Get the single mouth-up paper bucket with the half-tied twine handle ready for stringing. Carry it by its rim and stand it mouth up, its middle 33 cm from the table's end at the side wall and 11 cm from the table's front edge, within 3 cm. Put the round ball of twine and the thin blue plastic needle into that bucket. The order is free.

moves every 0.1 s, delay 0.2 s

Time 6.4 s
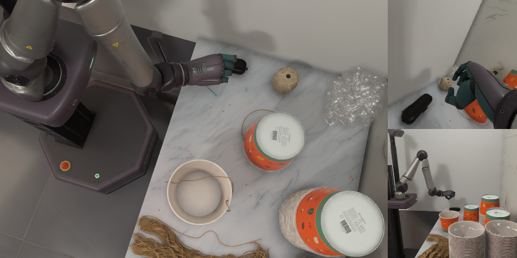C577 R524713343551579533583445503010t518529606i518565608m506543574r490540566l479539560e456603332

R498524499487479510500e508507500
R497524499487480510500
R497525499487480510500
R496525499486481510500
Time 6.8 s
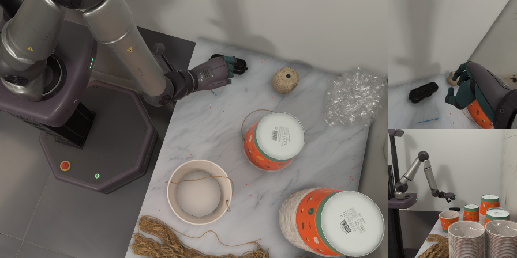C577 R523721343535588531585456528010t518529606i518565608m506543574r490540566l479539560e459605331

R495527499485482510500
R494528499484484511500
R493528499484486511500
R492528499483488511500
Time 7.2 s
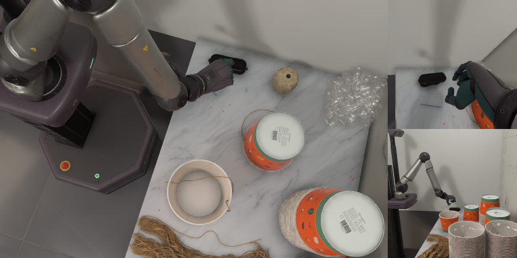C577 R522730343520595524581471550010t518529606i518565608m506543574r490540566l479539560e461608331

R491527499483490511500
R492524499485492509500
R493518499489495507500
R495512499493497505500
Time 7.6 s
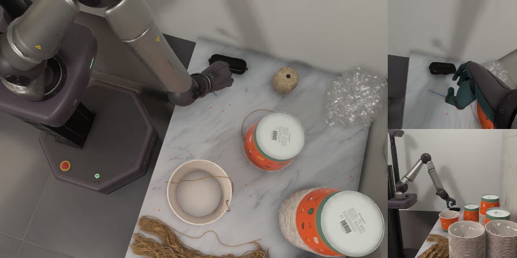C577 R519739342505599508576490564010t518529606i518565608m506543574r490540566l479539560e464610335

R497506500496498502500
hold
hold
hold
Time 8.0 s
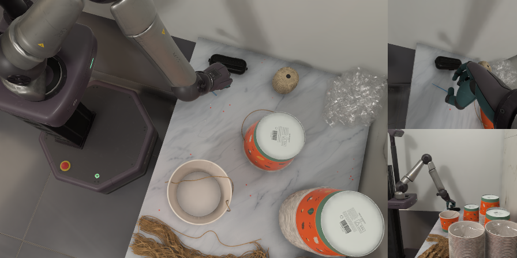C577 R517743342500600500574500567010t518529606i518565608m506543574r490540566l479539560e465612338

hold
R499499499
R498501499
R497509499t500503499i500497498m500500499r500500499l500500499
R496518499t500502500i500499499m500501500r500501500l501500500
R496525499t500504499i500496499m500500499r500500499l500500499
R497527499t500506498i501494498m500500497r500500497l500500497
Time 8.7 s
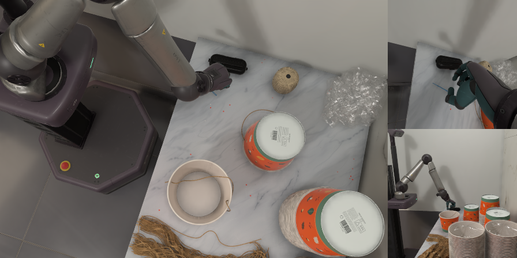C577 R517744342500600500574500568008t518530606i518564607m506543574r490540566l479539559e466613338

R497525499t501508497i502491497r500500497l500500497
R498522500500500500500t500497501i500501501m500500502r500500501l500500501
R499518500t500496502m500500502r500500502l500500502
R499514500m500500502
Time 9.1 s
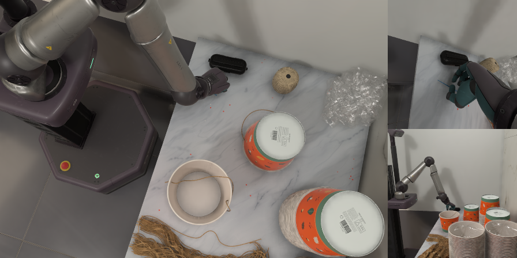C577 R516752342500600500574500568000t518537604i519557605m506543571r490540563l479539557e471618338

R499509499m500500501r500500501l500500501
hold
hold
Ri499501502
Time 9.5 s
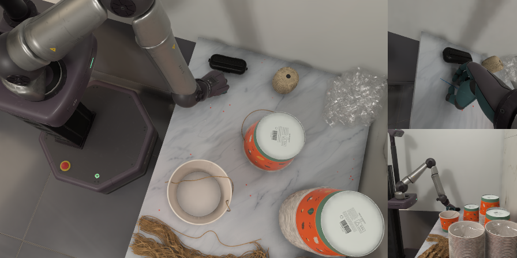C577 R516756342500600500574500568005t518532606i518561606m506543574r490540566l478539559e474622337

Rt499499501i499502502
Ri499502503
Rt500504501i500497502
hold
Ri500497501
Rt500502500i500496501
hold
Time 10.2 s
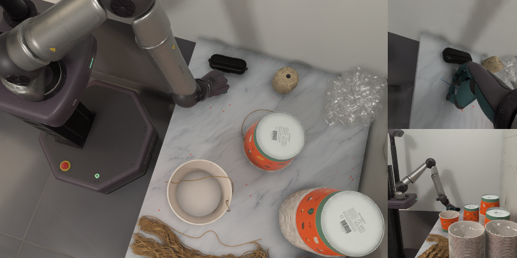C577 R517756342500600501574499568002t518535606i518560607m506543574r490540566l478539559e474622337

Rt500501501i500497502
Rt500496501i500497502
Ri500497502
Ri500496501
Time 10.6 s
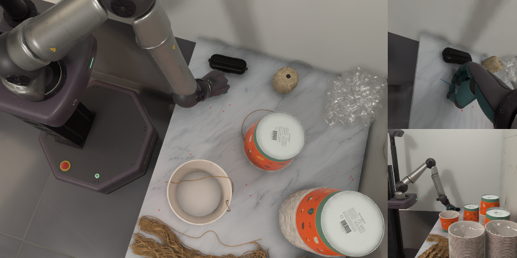C577 R517756342500600501574499568000t518537606i519556606m506543574r490540566l478539559e474622337

hold
Rt500502499i500500501m500500499
Rt500504499i500499500m500500497r500500497l501500497
hold
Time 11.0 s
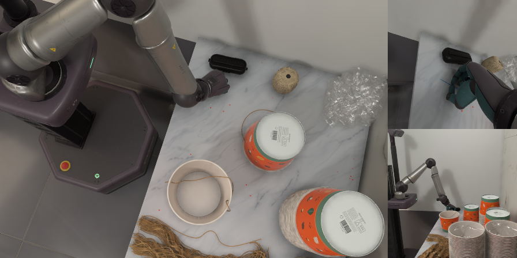C577 R517756342500600501574499568000t518534606i519552606m506543574r490540566l478539559e474622337

Rm500500497r500500497
Rt500502500i500499501m500500497r500500497l501501498
Rm500500497r500500497l501501498
Rm500500497l500500498
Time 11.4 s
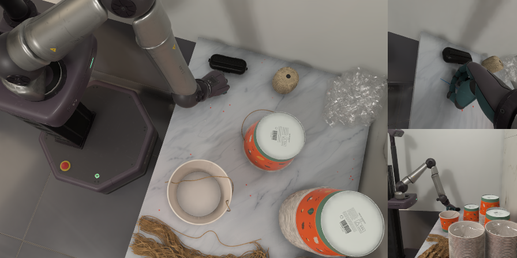C577 R517756342500600501574499567000t518537605i519551605m506543571r490540563l479539557e474622337

Rm500500497r500501497l500500498
hold
Ri500498500m500501498l500501498
R497499499
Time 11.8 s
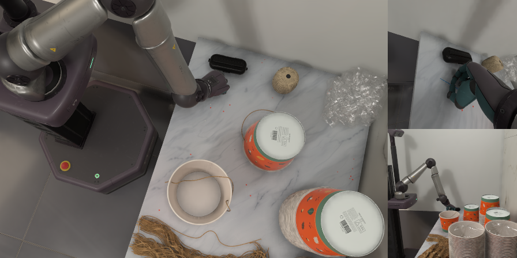C577 R517756342500600500574500567000t518537605i519552606m507543567r490540559l479540554e474622337

R497495499m500501498r499501499l500501499
R498491499
R499487499t500503499r500501499
R499484500i500498500
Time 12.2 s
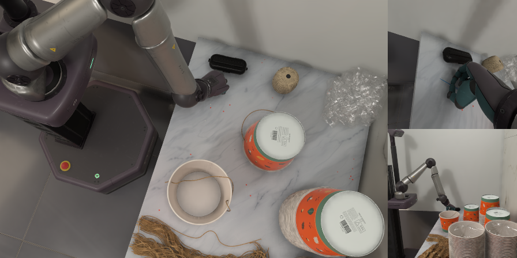C577 R516756342500600500574500568000t518537605i519551606m507544565r490541558l478541552e474622337

R499483500t500504499
R499483500e490488503
R499485499i501497499
R499489499t501505498
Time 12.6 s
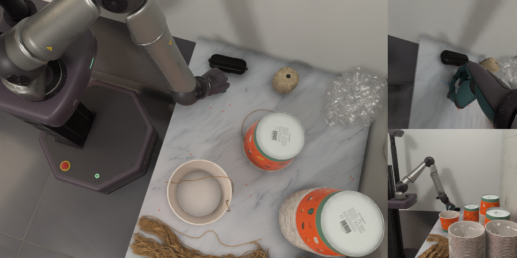C577 R516751342500600500574500567000t517538606i519551607m507545564r490542557l478541552e471618337

hold
hold
hold
hold
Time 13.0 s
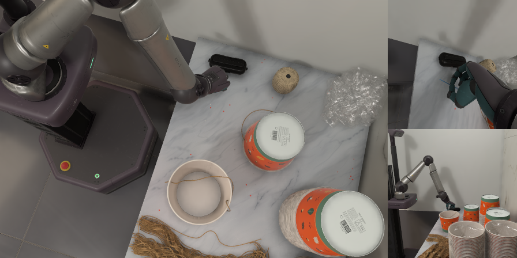C577 R516748342500600500574500568000t518538607i520550607m507545564r490542557l478541552e469616338

hold
hold
R498499499
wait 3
R499498499
R498493494503501499500
R497487487507502497500
